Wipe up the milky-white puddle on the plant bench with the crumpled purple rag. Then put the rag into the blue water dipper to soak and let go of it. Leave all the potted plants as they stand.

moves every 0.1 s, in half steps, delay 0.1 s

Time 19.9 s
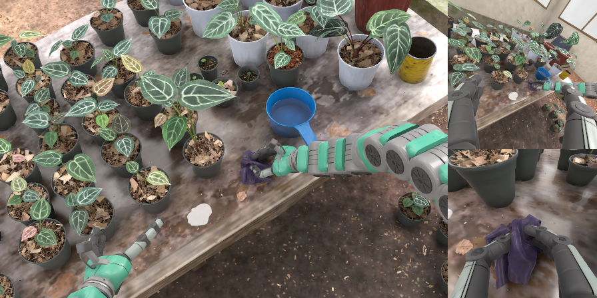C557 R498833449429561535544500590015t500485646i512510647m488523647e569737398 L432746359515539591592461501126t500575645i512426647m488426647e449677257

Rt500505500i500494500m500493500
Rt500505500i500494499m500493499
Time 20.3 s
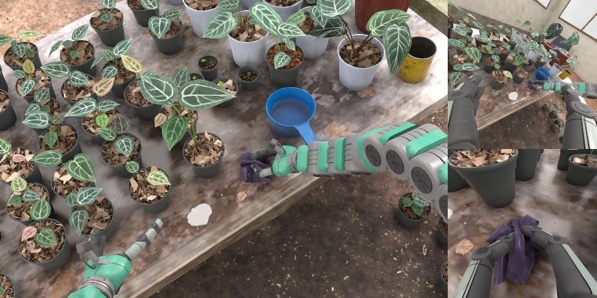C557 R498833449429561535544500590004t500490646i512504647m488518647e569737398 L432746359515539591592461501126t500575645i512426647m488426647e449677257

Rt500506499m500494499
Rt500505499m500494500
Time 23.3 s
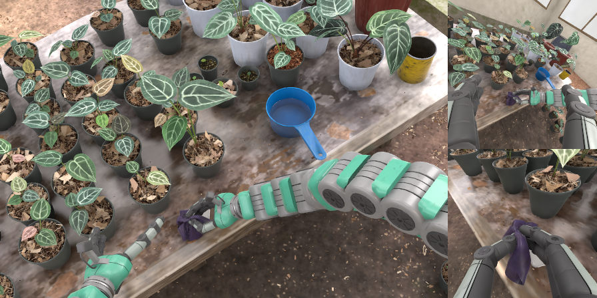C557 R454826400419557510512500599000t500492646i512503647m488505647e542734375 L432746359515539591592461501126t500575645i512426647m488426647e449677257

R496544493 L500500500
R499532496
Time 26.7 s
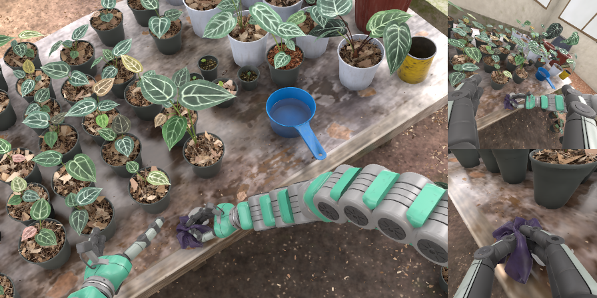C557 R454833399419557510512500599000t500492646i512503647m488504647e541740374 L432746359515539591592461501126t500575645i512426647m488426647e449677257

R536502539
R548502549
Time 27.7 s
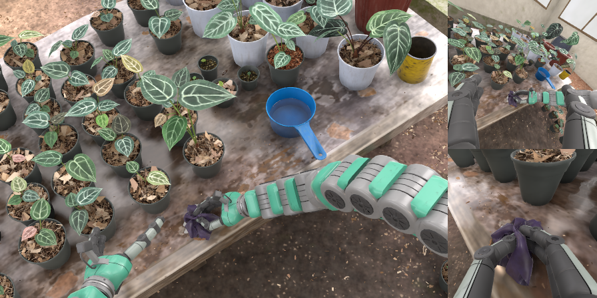C557 R457833406418557510512500599000t500492646i512503647m488504646e545741380 L432746359515539591592461501126t500575645i512426647m488426647e449677257

R471506482
R507506515
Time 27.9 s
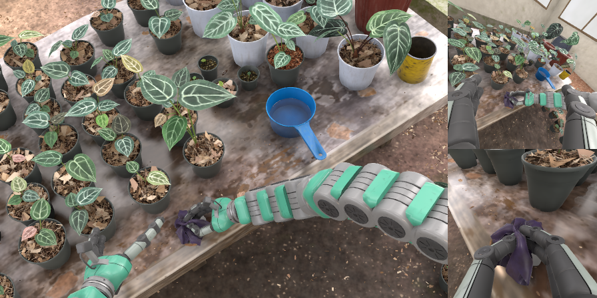C557 R451833403418557510512500599000t500492646i512503647m488504646e541743376 L432746359515539591592461501126t500575645i512426647m488426647e449677257

R535506541
R552508561
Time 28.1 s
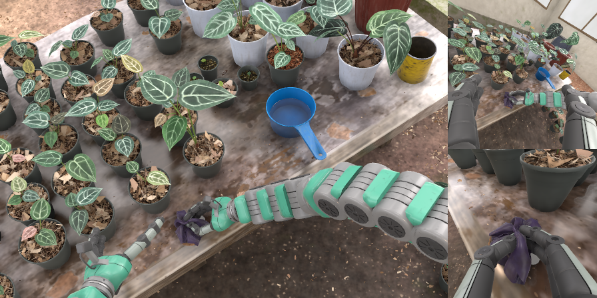C557 R454833407418557510512500599000t500492646i512503647m488504646e543743379 L432746359515539591592461501126t500575645i512426647m488426647e449677257

R554508562
R550508555
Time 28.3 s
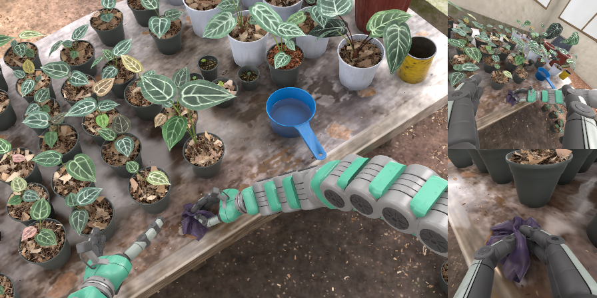C557 R460833413418557510512500599000t500492646i512503647m488504646e547743384 L432746359515539591592461501126t500575645i512426647m488426647e449677257

R525508530
R489508499
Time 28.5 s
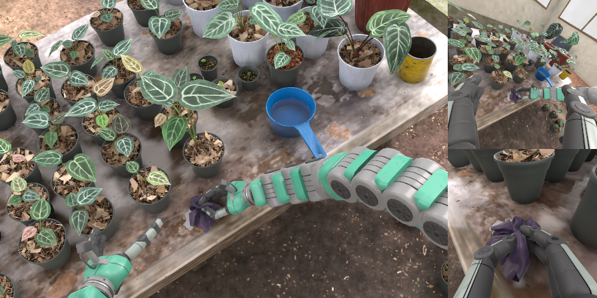C557 R463833417418557510512500599000t500492646i512503647m488504646e549743386 L432746359515539591592461501126t500575645i512426647m488426647e449677257

R460508473
R437508456
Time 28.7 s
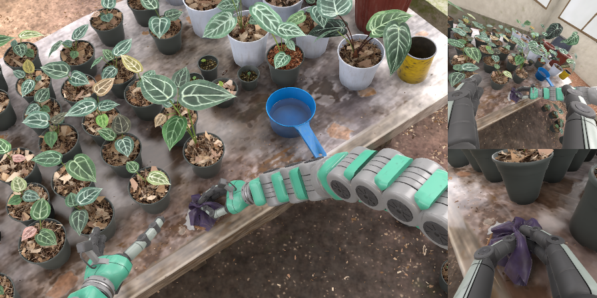C557 R459833415418557510513500599000t500492646i512503647m488504646e547743385 L432746359515539591592461501126t500575645i512426647m488426647e449677257

R434508452
R442508458
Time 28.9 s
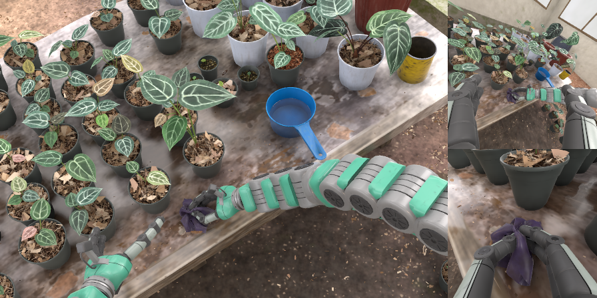C557 R453833411418557510512500599000t500492646i512503647m488504646e545744382 L432746359515539591592461501126t500575645i512426647m488426647e449677257

R469508483
R501506510
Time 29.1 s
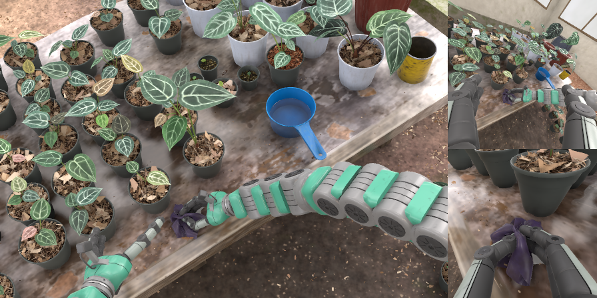C557 R448833408419557510512500599000t500492646i512503647m488504646e541746379 L432746359515539591592461501126t500575645i512426647m488426647e449677257

R529506537
R549506560
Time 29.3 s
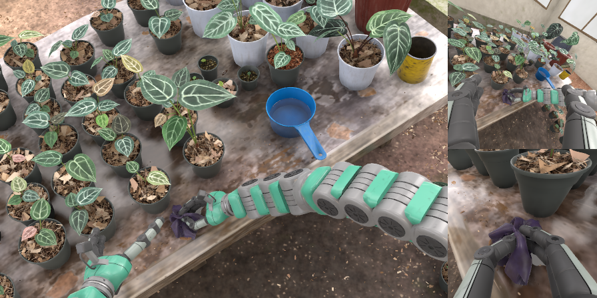C557 R450833411418557510512500599000t500492646i512503647m488504646e543746381 L432746359515539591592461501126t500575645i512426647m488426647e449677257

R554504562
R547504554 L500500500
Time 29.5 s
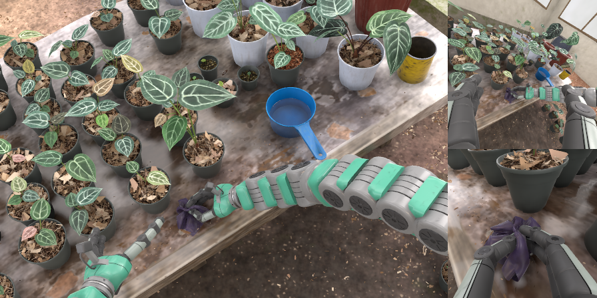C557 R455833416418557510512500599000t500492646i512503647m488504646e545746383 L432746359515539591592461501126t500575645i512426647m488426647e449677257

R525504532
R492504496
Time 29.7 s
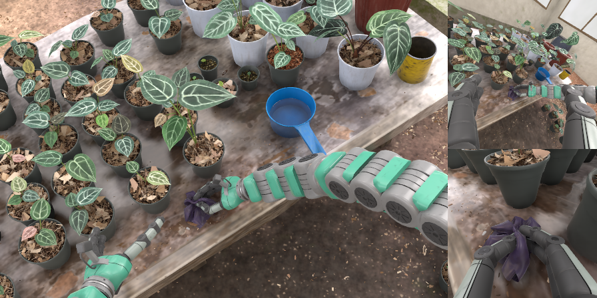C557 R459833420418557510512500599000t500492646i512503647m488504646e549746387 L432746359515539591592461501126t500575645i512426647m488426647e449677257

R466504467
R447504448
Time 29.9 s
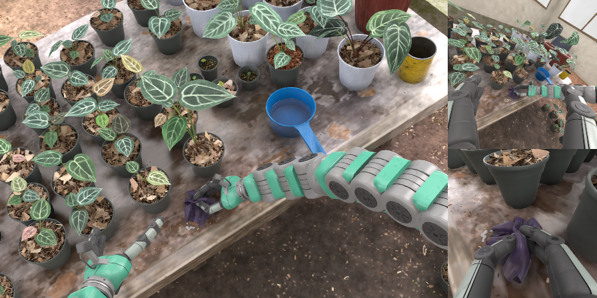C557 R457833419418557510512500599000t500492646i512503647m488504646e549746387 L432746359515539591592461501126t500575645i512426647m488426647e449677257

R444504445 L500500500
R452504451
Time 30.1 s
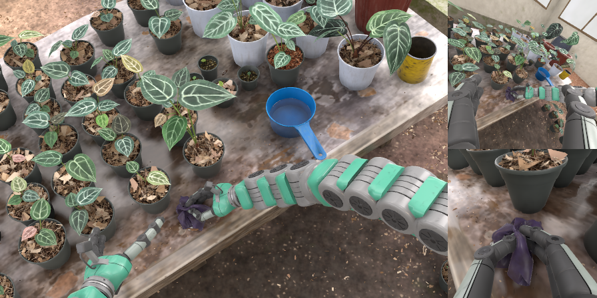C557 R450833412418557510512500599000t500492646i512503647m488504646e543747381 L432746359515539591592461501126t500575645i512426647m488426647e449677257

R478504472
R513506502
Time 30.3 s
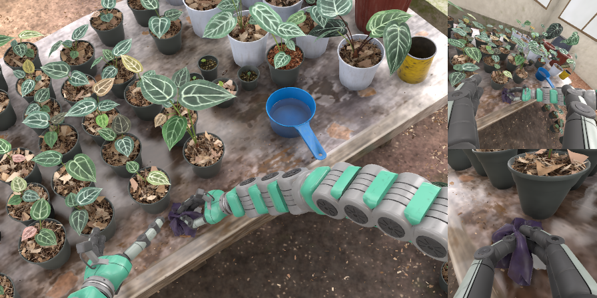C557 R447833408418557510512500599000t500492646i512503647m488504646e541747379 L432746359515539591592461501126t500575645i512426647m488426647e449677257

R545506529
R565506544
